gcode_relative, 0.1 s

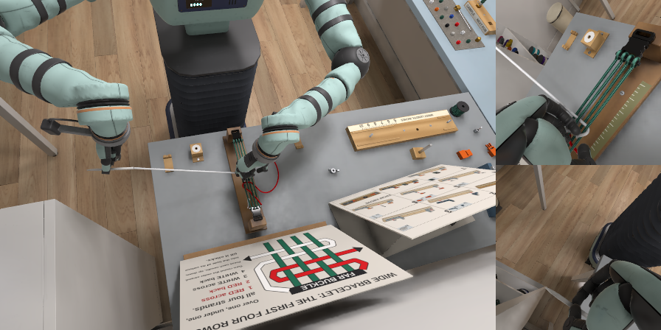R 514 -309 1000, 57 -30 -76, -77 13 -63, 0, tips 14 32 90, 16 44 92, 6 37 53. L 542 21 874, 17 33 -93, 0 94 34, 7, tips 14 -26 90, 15 -53 91, 5 -37 63. Base. Camera 790 -153 1596, -35 21 -91, 25 96 12

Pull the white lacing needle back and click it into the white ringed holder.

T1 G91 G1 X0.0 Y0.0 Z0.0 A0.0 B0.0 C0.0 S0.2
T2 G91 G1 X0.5 Y0.8 Z5.0 A0.0 B0.0 C0.0 S6.5
